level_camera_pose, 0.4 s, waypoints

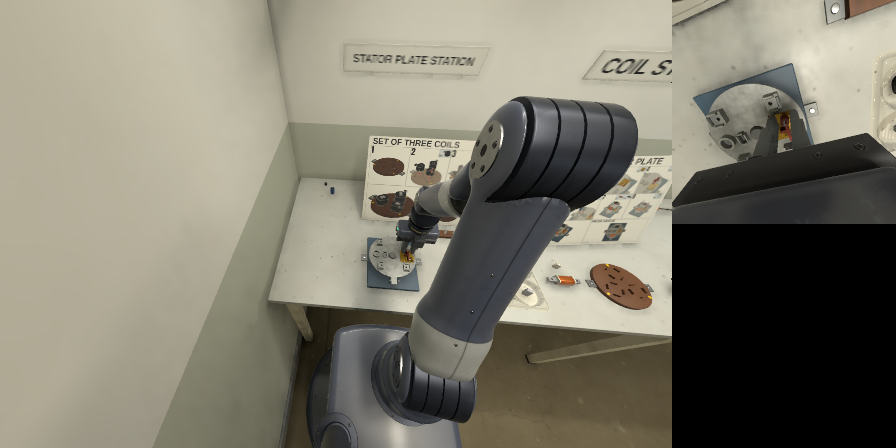R 235 630 378, -1 100 -1, 99 1 -10, 19. Base. Head 6 53. Camera 1531, 0 79 61, 100 0 0
R559658344499600499599501490019 B500500500 E500500

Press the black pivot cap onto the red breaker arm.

R558652345499600499599501490019
